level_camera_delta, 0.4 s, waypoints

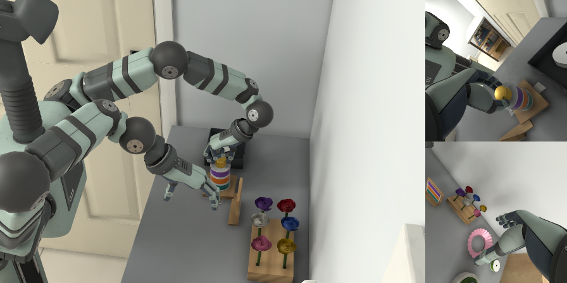R -38 807 768, 0 100 0, 100 0 -4, 81, tips 13 -10 103, 18 89 104, 3 90 105, -11 90 102. L 33 999 1101, 0 100 -1, 99 0 -10, 29, tips 13 -19 105, 20 -61 106, 5 -61 106, -8 -36 47. Base. Camera 1112, 1 65 76, 100 -1 0

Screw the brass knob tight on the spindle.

R500500502 L499500502501414500513t500507500i500494500m500494500r500502505 B500500500
